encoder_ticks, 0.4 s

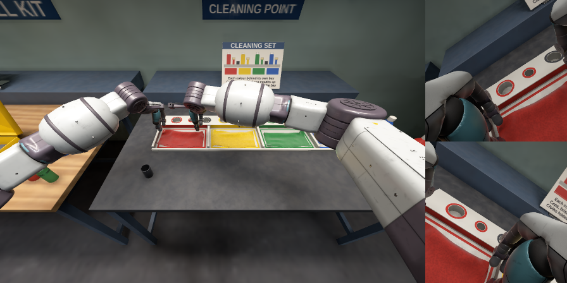R joints 102 21 -88 92 43 -77 76, 805 77 135, -1 0 -100, 100 -1 -1, 20, tips 21 38 153, 30 78 155, 6 79 155. L joints 79 50 -57 101 44 -72 45, 802 264 134, 0 0 -100, -100 0 0, 20, tips 21 -38 153, 30 -78 154, 5 -78 154. Torso joints 471. Base. Head 0 46. Camera 201 1 633, 70 0 -72, 0 -100 0
3205,2286,1049,3092,2538,1167,2913,20,21,38,153,30,78,155,6,79,155,2945,2620,1404,3200,2551,1234,2562,20,21,-38,153,30,-78,154,5,-78,154,471,0,0,2048,2047,2569

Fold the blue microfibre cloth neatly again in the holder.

3205,2287,1049,3092,2538,1168,2913,20,22,38,153,30,78,155,6,79,155,2945,2620,1404,3200,2551,1234,2562,20,21,-39,153,30,-78,154,5,-78,154,471,0,-13,2048,2049,2569
